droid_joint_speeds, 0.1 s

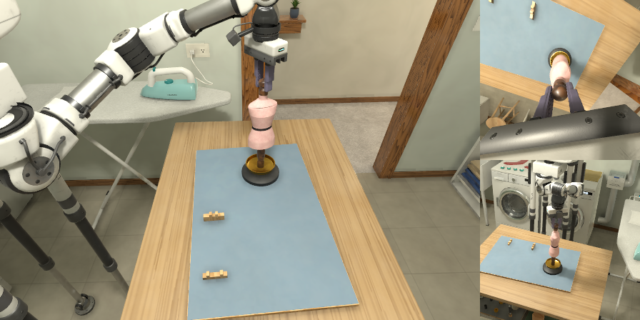R joints -67 109 74 68 78 111 133, 737 298 339, 0 0 -100, -66 75 0, 26. Torso joints 680. Base. Camera 728 -407 680, -6 75 -65, 100 7 -2

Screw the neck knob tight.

[0.00, -0.03, -0.05, -0.02, -0.02, 0.02, 0.47, 0.64, 0.000, 0.000, 0.000, 0.00]
